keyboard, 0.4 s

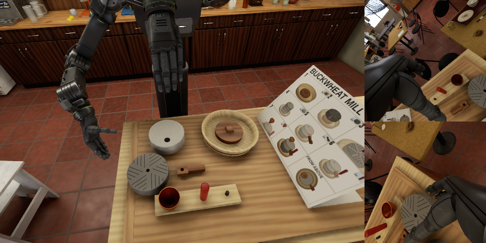R -250 465 342, 89 28 -36, -43 77 -47, 81, tips 13 -10 103, 18 89 104, 3 90 105, -11 90 102, -24 88 86. L -51 216 352, 0 100 0, -13 0 99, 81, tips 13 10 103, 18 -89 104, 3 -90 105, -11 -90 102, -24 -88 86. Base. Camera 633, -2 73 69, 100 2 0

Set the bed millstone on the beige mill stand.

R> d32 r1 s5 i1 e1 l3
